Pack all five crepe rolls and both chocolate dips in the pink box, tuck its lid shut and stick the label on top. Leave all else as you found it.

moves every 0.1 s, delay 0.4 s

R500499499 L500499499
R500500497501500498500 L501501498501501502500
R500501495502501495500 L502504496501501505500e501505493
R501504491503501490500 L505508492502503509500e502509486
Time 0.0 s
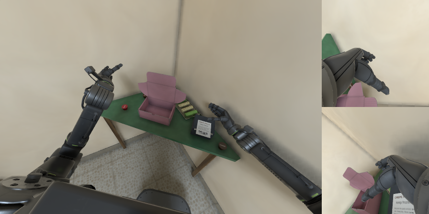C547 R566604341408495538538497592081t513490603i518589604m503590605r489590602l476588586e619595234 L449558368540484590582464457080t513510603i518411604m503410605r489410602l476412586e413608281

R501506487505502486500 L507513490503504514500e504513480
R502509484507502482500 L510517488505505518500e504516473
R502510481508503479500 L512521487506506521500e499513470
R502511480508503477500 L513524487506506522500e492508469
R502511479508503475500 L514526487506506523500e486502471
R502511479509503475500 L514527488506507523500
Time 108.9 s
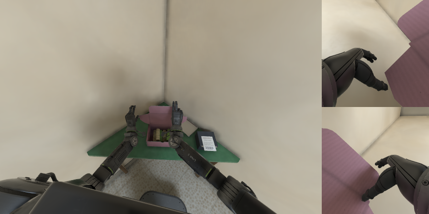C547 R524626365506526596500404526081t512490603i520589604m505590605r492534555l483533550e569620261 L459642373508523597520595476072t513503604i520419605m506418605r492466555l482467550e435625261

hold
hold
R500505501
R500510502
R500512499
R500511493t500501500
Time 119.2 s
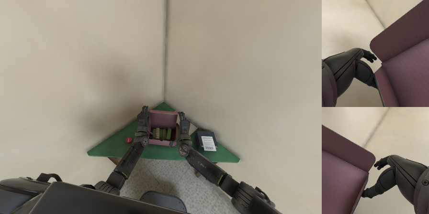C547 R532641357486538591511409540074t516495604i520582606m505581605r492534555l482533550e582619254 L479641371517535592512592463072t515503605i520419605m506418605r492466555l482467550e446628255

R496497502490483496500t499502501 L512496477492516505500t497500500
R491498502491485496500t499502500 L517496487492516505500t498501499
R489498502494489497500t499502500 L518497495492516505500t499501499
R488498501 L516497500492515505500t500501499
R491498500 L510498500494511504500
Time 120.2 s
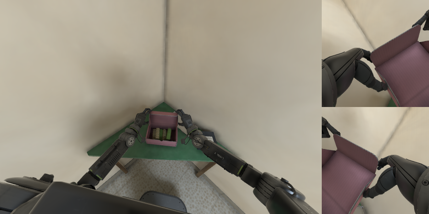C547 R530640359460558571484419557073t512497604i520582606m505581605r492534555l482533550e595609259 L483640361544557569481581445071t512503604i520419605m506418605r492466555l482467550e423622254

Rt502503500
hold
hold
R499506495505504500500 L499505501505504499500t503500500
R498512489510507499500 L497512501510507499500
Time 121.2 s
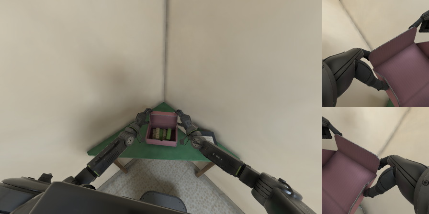C546 R530641358464554576486416553070t512499605i520582606m505581605r492534555l482533550e593612258 L484641361548554569478584450072t514503605i520419605m506418605r492466555l482467550e416618261

R495522462510499500500t503498500i500499499 L497522462510501499500
R495525462503499500500i500498500 L497525462502500500500t501500500
R495527462497500500500 L497527463497500500500i500501500e497501482
R496528465492500501500i500498501 L497528465492500501500
R496528469489500501500t500500501i500498501 L497527469489500501500m500502500
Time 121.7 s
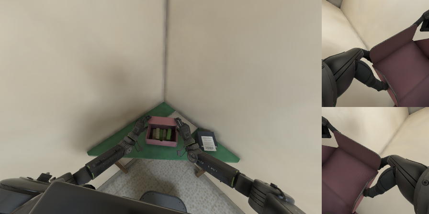C547 R529648346467536587485407533072t512498604i520583605m505582605r492534555l482533550e590615253 L482648351551535578479593472073t513503604i520418605m506418605r492466555l482467550e416618258

R498521478491500501500t498500500 L498520479491500501500t499500500i500501500
R499512488
R500505495497500500500m501497501 Lm500503500
Ri500501500
Rm501496501
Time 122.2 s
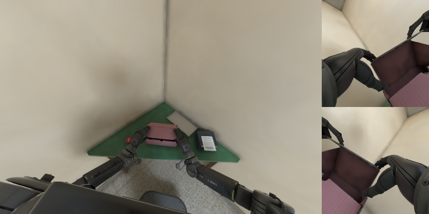C546 R527658333466540585486408538074t515496605i520582605m505583605r492534555l482533550e590618247 L480658338551540576479591466073t514503604i520418605m505417605r492466555l482467550e414618251

hold
R495499499499501500500m500495500 L498496499m499503501
R487496496498504499500 L493490499
R479495495496507499500m500495500 L491484500499501501500m499503501
R475496495495509498500 L492480502498502503500m500501500
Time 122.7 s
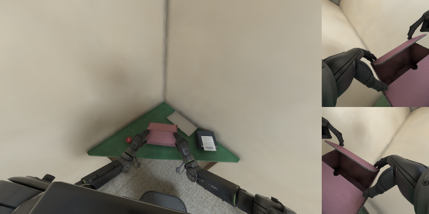C546 R527660331466543584486410541074t513497604i520582606m506584605r492534555l482533550e590618246 L480660336551543575478590463072t513503604i520419605m506417605r492466555l482467550e414618251

R474497496495510498500 L496479505495505506500m501499500
R475498498495510498500 L499478509493507510500
R476499498495510498500 L501478514491509514500
R477499499495510498500m500499501 L502479517489511517500m500499499
R477499499495510498500 L503480520488511518500
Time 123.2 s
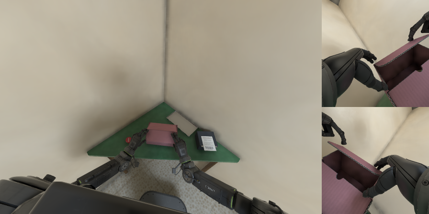C547 R521659329473547584488412546072t513497604i520582606m506580605r492534555l482533550e585621242 L478656336551545573476589462071t513503604i520419605m505420606r492466555l482467550e409615249

R478499498495510498500m499500501 L503483522487511519500m500499500
R479500498495509498500 L504487523487511519500
R481500497496508498500m500499500e471507491 L505491525487510520500
R483501498497506499500 L506496527486508521500
R486501497m501499499 L507500529486507522500
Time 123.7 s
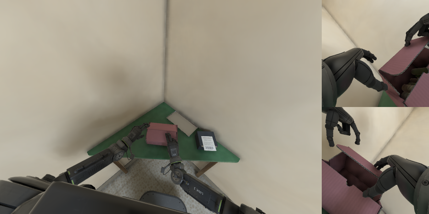C546 R512659329486553584493415553072t513497604i520582606m505581606r492534555l482533550e574626238 L479649342549564559454576455072t513503604i520419605m505419605r492466555l482467550e400607257

R490501498 L507504529487505522500
L508507530487504523500
L511509528487503523500
L513510526488503523500
L516511523488502523500
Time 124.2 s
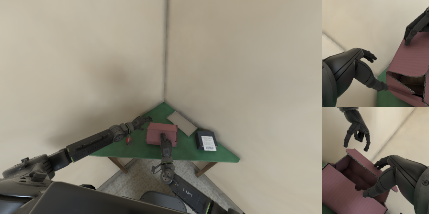C546 R505660328495557582496418557073t513497604i520582606m505582605r492534555l482533550e565628236 L481647352534585539430551450072t513503604i520419605m505418605r492466555l482467550e399597277

L518511521488501523500
L519511518489501524500
L521510515489501524500
L522508512489500524500
L523507509489500524500
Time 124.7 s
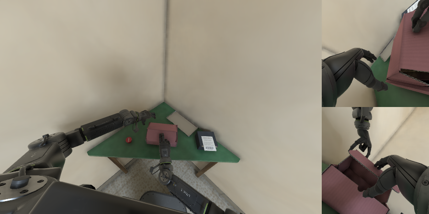C547 R504660328495557582496418557073t513497604i520582606m505582605r492534555l482533550e564628236 L484652363506597522417518447072t513503604i520419605m505418605r492466555l482467550e411595294

L524506506490500524500
Rm500498501 L524506505490500524500
L524505503490500524500
L523506502491500522500
L520506501492500519500
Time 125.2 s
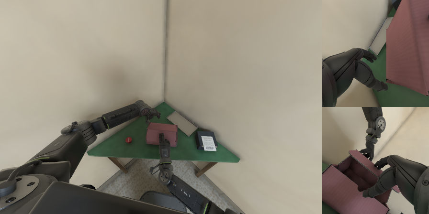C547 R504660328495557582496418557073t513497604i520582606m505582605r492534555l482533550e564628236 L491657368475597506417482448072t513503604i520419605m505418605r492466555l482467550e430594306

L516507500494500515500
L511510497496500511500
L506514495
Rm499498500 L502517494499500503500
L500518493
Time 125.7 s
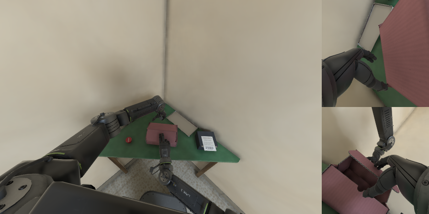C547 R504660328495557582496418557073t513497604i520582606m506582606r492534555l482533550e564628236 L498659369447585494427451452072t513503604i520419605m505418605r492466555l482467550e454591312

L499514494
hold
hold
hold
hold
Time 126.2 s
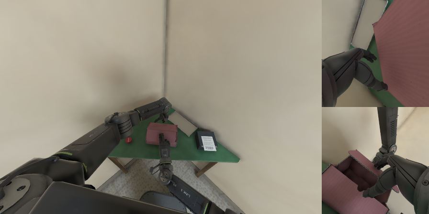C547 R504660328495557582496418557073t513497604i520582606m505582605r492534555l482533550e564628236 L500665368441580491431444454072t513503604i520419605m505418605r492466555l482467550e462592311

Rm500498499
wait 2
L499500498
hold
Rm499499501
hold
L500499499
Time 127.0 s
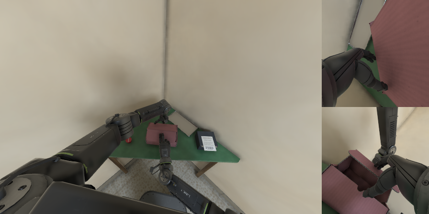C547 R504660328495557582496418557073t513497604i520582606m505581604r492534555l482533550e564628236 L500667367441580492431445454072t513503604i520419605m505418605r492466555l482467550e461593311

hold
R500499498
R500498493 L500499498
R499498489m500499500 L500499497501500499500
R499505490
R499513496m501499500 L500499497500500500500
R500519502 L499499498500500500500
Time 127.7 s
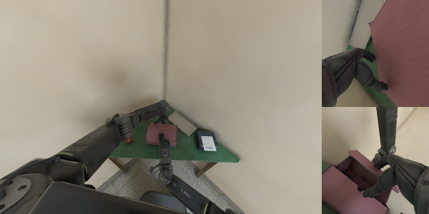C547 R504660327495557582496418557073t513497604i520582606m505581605r492534555l482533550e564628235 L500667367441580492431445454072t513503604i520419605m505418605r492466555l482467550e461593311

R501521508
R501519512 L499500499501500499500
R501517513 L499500499501500498500
R501511510m500497501
hold
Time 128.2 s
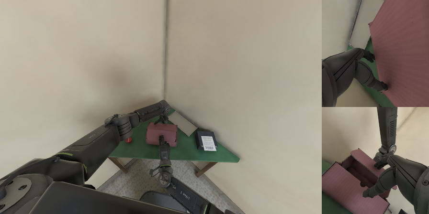C547 R504664326495557582496418557074t513497604i520582606m505583605r492534555l482533550e563628236 L500667367442581492431445453072t513503604i520419605m505418605r492466555l482467550e460593311

Rm500497501
Li501501501
hold
hold
R500508500 L498501499503500496500
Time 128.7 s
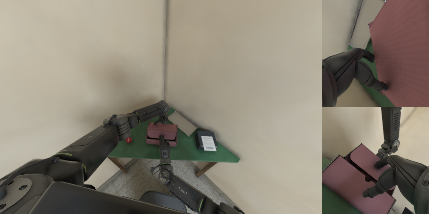C547 R504668329495557582496418557073t513497604i520582606m506582605r492534555l482533550e561627240 L500667366443582493430447453073t513503604i519418605m505418605r492466555l482467550e459593311

R499514499 L497502498506501491500
R499518497m499498500 L495503498508501488500
R499516496m499499500 L495503497508501487500
R499511496 L496503497506500491500t501499501
Rm499501501
hold
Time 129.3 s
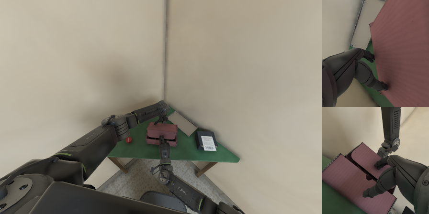C547 R504671329494557582496418557072t513497604i520582606m506580605r492534555l482533550e559627241 L500667367447585496427452451073t512504604i520418606m505418605r492466555l482467550e453595310

Lt503498501
Rm500503500 Lt504498501i500500499
Rm500504500 Li500499500
Rt500506500i500495500m500495500 L498502498501500498500t503493501i500501500m500503500r500500499l500500499
R501498498t500512500i500489500m500489500 L497503498503500495500r500500497l500500498
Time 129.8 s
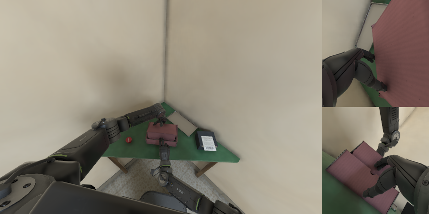C547 R504675328494557582496418557071t513497604i520582606m505579606r492534555l482533550e558627242 L499668366455589502423462449073t510504604i520419606m505418605r492466555l482467550e447597308

R502495493t500512500i500489500m500489500 L497504498505500492500t502493501
R504490485t500512500i500489500m500488500 L497505498506500490500t502493501i500503501m500502500l501500498
R511489479t500511500i500489500m500489500 L496507498507500490500t502494501i500502500m500501500r500500498l500499498
R524490477500501500500t500511500i500489500m500494500 L496506497507500489500t503495501i500501500r500499498
R540495479501502500500t500505500i500495500m500495500 L496506497507500490500t503496501m500499500r500499499
R556499483502503500500t500503500i500495500 L496506497506500490500r500499501l500500501
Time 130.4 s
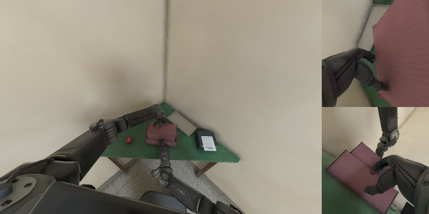C547 R504673326495557582496418557047t513509604i520570606m505567606r492534555l482533550e560628240 L499669366461592505421469447070t510503604i520419606m505421605r492466553l482467548e443598307

R566502487502503500500t499500500i500498500 L497505498505500492500t502497500
R572503489502503500500t500505499i500495499m500497499r500500499l500500499 L497505498504500493500t501498500i500499500r500500502
R574502489502503500500t500501500i500499500m500500499r500500501l500500501 L497504498503500495500m500499500l501500501
R574500488502503500500t500501500m500501500 Li500501500
R573498486502504500500r500500501l500500501 L498503499i500501500r500500501l500500501
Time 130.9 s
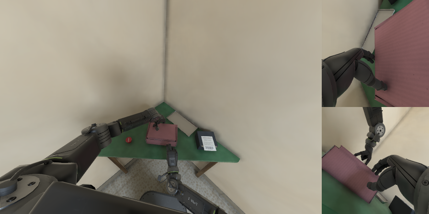C547 R520672319497557582498418557028t513518605i520559606m505558606r492534555l482533550e574626232 L498670366472595513418483445070t511503605i520419606m505421605r492465552l482466547e437601304

R573497485502504500500
R573497483502504499500
R572498482
R568499483502503500500
R561500486501503500500 Lr500501501l501501501
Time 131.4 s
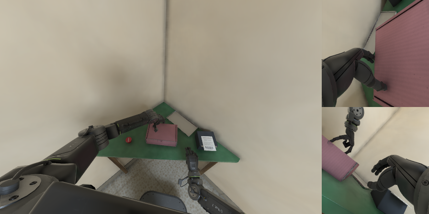C546 R550672314500555584500416555027t513520604i520558606m505559605r492533556l482533550e592619226 L498671366476596515418488445070t511503604i520419605m505420605r492466554l482467548e435602302

R549500492501503500500
R535501499
R521500503
hold
hold
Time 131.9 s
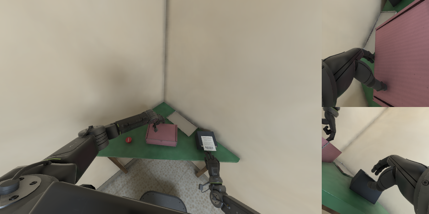C546 R576672309503554584502416553027t513520604i520558606m505559605r492533556l482533550e604611222 L498671366476596515418488445070t511503604i519419605m505420605r492466554l482467549e435602302

hold
hold
hold
hold
R498500500
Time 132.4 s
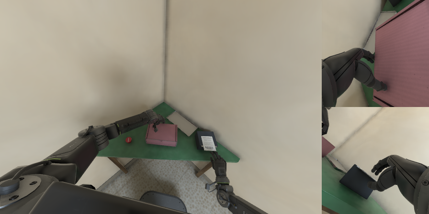C546 R582672310504553585503415553027t513520604i520558606m505559605r492533556l482533550e606610223 L498671366476596515418488445070t511503604i519419605m505420605r492466555l482468549e435602302

R497500500
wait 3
R500499508t500503500i500497500m500497500
R500500516500499500500t500504499i500497499m500498499r500500499l500500499
R501500521t500507499i500496499m500496499r500500498l501500498
R500500521t500501500i500499500m500499500r499500500l501500500
R500499517t500504500i500498500m500498500r500500499l500500499
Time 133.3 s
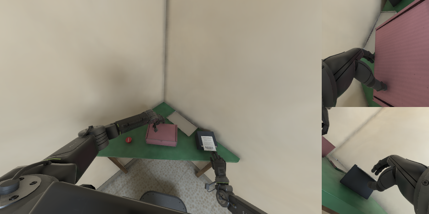C546 R581672310504553585503415553026t513520604i520558606m505559606r492533556l482533550e606610223 L498671366476596515418488445070t511503604i519419605m505420605r492466555l482468549e435602302

R500499512t500498501i500501501m500500501r500500501l500500501
Ri500501500
hold
hold
hold
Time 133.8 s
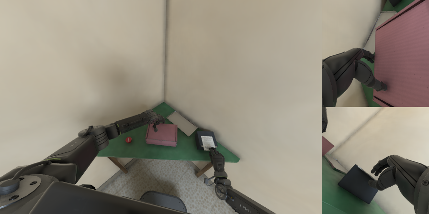C547 R582672317503553585502415553017t513525604i520554605m505555605r492533555l482533549e604611227 L498671366476596515418488445071t511503604i519419605m505420605r492466555l482468549e435602302

R499499500t500506500i500495500m500494500 L498493501t502494501i500503500m500502500
R499499501 L498485503t502488502i500505501m500505500r500499498l500499499
Rt500506500i500495500m500494499 L499480503501501497500t502483501i500508501m500508500r500500497l500500498e491490505
R499499501t500506500i500495500m500494499 L499480501500503495500t501486500i500507501m500507500e489490504
Rt500505500i500495500m500494500 L498485499500504491500t500490499i500506500m500506499r500500498l501500498
Rt500505500i500495500m500495500 L497491498499505490500t499507499i500499499m500503500r500500503l500500502
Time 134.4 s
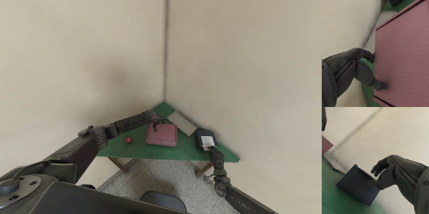C547 R582672318503553584502415553013t513527605i520552605m505552606r492533555l482533550e604611228 L498669366476596515418488445064t512498605i519421606m505422605r492466554l482467549e434601302

Rt500506500i500494500 L498495498500504492500t499504499i501503499m500507500
Rt500503499m500498499 L499498499500502495500t500498499i501508499m500512500
R500500501t501508497i499497499m499495498r500500499l500500499 L500499499t500490500i500511500m500512500
Rt501514494i498496497m499493496r500500498l500500498 Lt500489500i500512500m500512500
Rt502517493i498494497m499491496r500500497l501500498 Lt500490500i500512500m500505500
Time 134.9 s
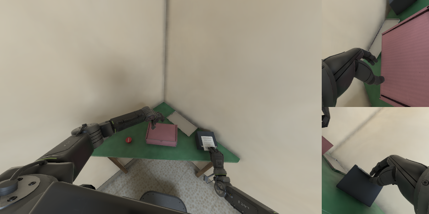C547 R582672319503553585502415553002t513532606i520546606m506546606r492533555l482533550e604612228 L498664367486598516414496449048t512490605i520428606m505431605r492466554l482467549e429599303

R500500499i498494497l501500498 Lt500494500i500506500m500505500
R500500499t502513495m499491496r500500498l501501498 Li500506500m500503500
Ri498493497r500500498 Lt500497500
Ri499493497m500490495r500500498l500500498 Lt500496499i499504499m500502499
Lt501489497i499506498m500505498r500500498l500499498
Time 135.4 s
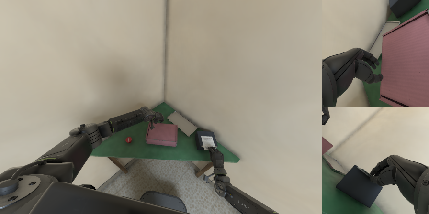C546 R582672319503553585502415553000t513535604i520545605m505546606r492533553l483533548e604612228 L498664367488598516414498449019t513477605i520444605m505445605r492466555l482467550e429599303

Rr500500498l500500498 Lt500499500i500501500m500500501r500500501l500500501
R500499500 L499496499500501499500m500499501r500500501l500500501
R500496500 L497492499500502496500
R500489500t500513495r500501498l500501499 L495491499500504492500
R500482498 L493492498500505488500i500499500
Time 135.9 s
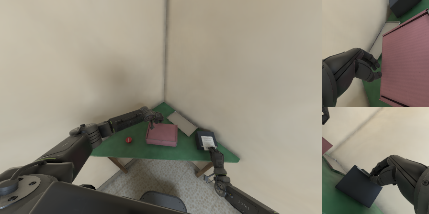C547 R582672319503553585502415553000t513535604i520545605m507546606r492533550l482533545e604611228 L498664366488598516414498449006t513469603i519450604m505450604r492466554l482467549e428599302

R500473495 L492494496500507485500
R499466492 L492493494501508482500
R492462495r499501499l500501499 L492490492502508480500
R481461502 L492487491502508479500
R466466510 L492486491502508479500
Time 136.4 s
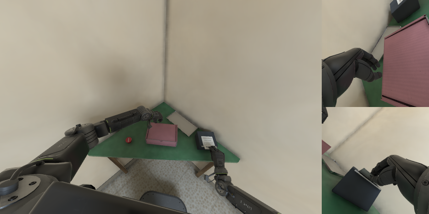C547 R582667319503554584502416553000t513536604i520544605m507544605r492534548l482534544e607609226 L497661366500599516411507454012t513473604i520448605m505448605r492466556l482467550e424597301

R451473517501501500500 L492485491502508479500
R441481521 L492487492502507480500
R436488522501502500500 L493490493502507482500
R434492523 L495494495502505486500
R434495523500502500500 L496498496502504490500
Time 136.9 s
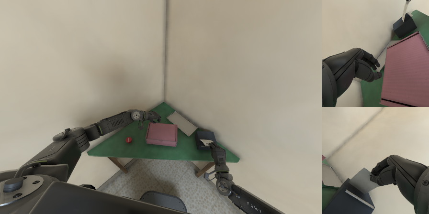C547 R574653320504554584502416554000t513536604i520544605m507544605r491535547l482535543e610606223 L495657363528595516412532465013t513473604i520448605m505448605r492466556l482467550e417599295

R434496523e452528525
R433497523500501500500e450525527 L499501498501502497500
R433498523500501500500e447521529
R433499523500501500500 L500500499500500499500
R434499523500501500500
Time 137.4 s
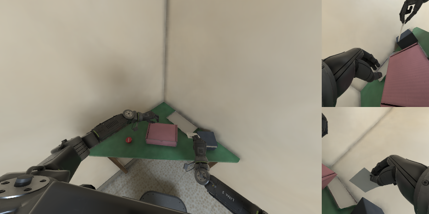C547 R548650330506553585504415553000t513536604i520544605m507544605r491535547l482535543e594619230 L493654361546587516417549472013t513473604i520448605m505448605r492466556l482467550e418605289

R434499523500501500500
R439501521
R446502518500501501500
R458505513
R471506509
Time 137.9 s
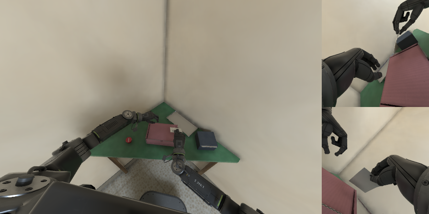C547 R522650339508553585505415553000t513536604i520544605m507544605r491535547l482535543e572626241 L493655361547586516418550472013t513473604i520448605m505448605r492466556l482467550e418606289

R484506504t502511496i499495498r500501500
hold
R498501500500500500500
hold
R501499499
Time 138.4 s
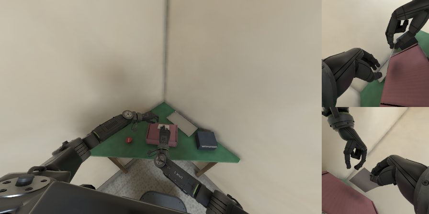C547 R506652345509553584506415552000t513536604i520544605m507544605r491535547l482535543e556625249 L494655361548586516418550472013t513473604i520448605m505448605r492466556l482467550e419606288

hold
R501502498 L502500499
R501509498m497491495 L504501499
R501517497 L508502499
R501522495 L513503498
R500523493t501512495m501494497 L519505497
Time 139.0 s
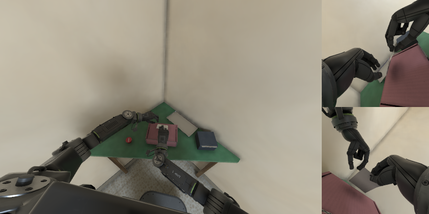C547 R505652345509553584506415552000t513536604i520545605m507544605r491536547l482535543e555625249 L494655361548586516418550472013t513473604i520448605m505448605r492466556l482467550e419606289

R500521492m502496497 L524508496
R500519493e494498507 L526512496
R500516494m500494497e496497508 L526517495
R501513496e497497509 L523520496
L517522497
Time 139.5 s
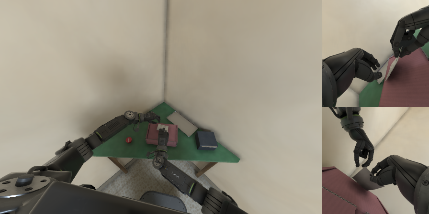C547 R505660344509553585506415552000t513535604i520545605m504543605r491536547l482535543e552625250 L498656361548586516418550472013t513473604i520448605m505448605r492466556l482467550e422607289

L512521498
Rt500511496m499493496 L507518498
L504515497
L501509498
hold
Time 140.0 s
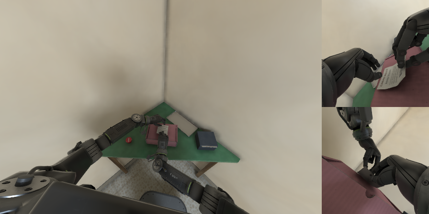C547 R504665342509553585506415552000t514536604i520545605m505543605r491536547l482535543e551624252 L506663360548586516418550472013t513473604i520448605m505448605r492466556l482467550e431611290

hold
Lt500505502
Lt499506502
Lt499508502
Rt499511496m501494497 Lt499509502
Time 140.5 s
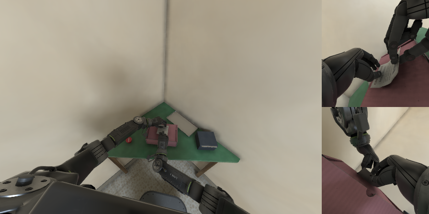C547 R505665343509553584506415552000t513536604i520545605m504543605r491536547l482535543e551624253 L507668360548586516418550472009t513469603i520448605m505448605r492466556l482467550e434612290

Lt499510502
R502500498 Lt499511502
R503500498 Lt499512502
Lt499512502
R502500499 Lt498513502
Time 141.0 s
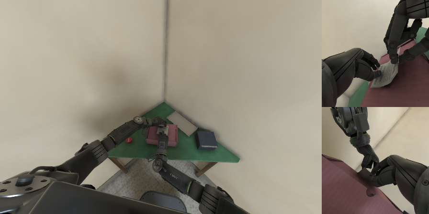C547 R505665343509553584506415552000t513536604i520545605m504544605r491536547l482535543e551624253 L507668360548586516418550472008t513469603i520448605m505448605r492466556l482467550e434612290

Lt498514503
hold
Lt498515503
Rt499505498i499497499m500497498 Lt498515502
Rt500499500i500501500m500501500 Lt498516502
